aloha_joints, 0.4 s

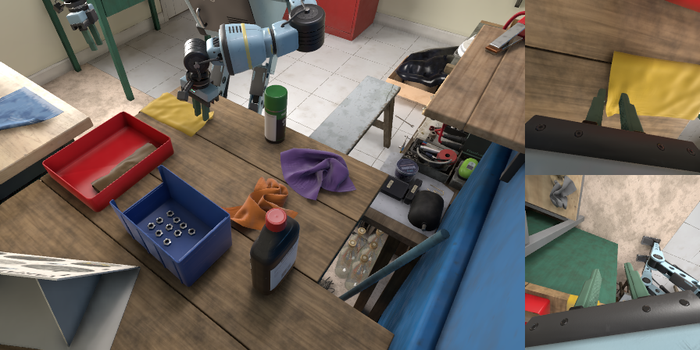R joints 120 82 -96 125 -85 78 -68, 392 -353 113, 4 18 -98, -93 -34 -10, 39. L joints 110 35 -93 94 87 -79 45, 526 148 46, -2 -9 -100, -25 -96 10, 23. Torso joints 401. Base. Camera 1253 670 750, -60 -26 -75, -39 92 -1
[1.919, 0.603, -1.630, 1.643, 1.525, -1.379, 0.781, 0.21, 2.100, 1.436, -1.680, 2.187, -1.491, 1.369, -1.193, 0.35, 0.401, 0.000, 0.000, 0.000]

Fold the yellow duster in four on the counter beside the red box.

[1.898, 0.597, -1.670, 1.631, 1.507, -1.320, 0.762, 0.21, 2.102, 1.437, -1.679, 2.188, -1.490, 1.371, -1.192, 0.35, 0.401, 0.000, 0.000, 0.000]
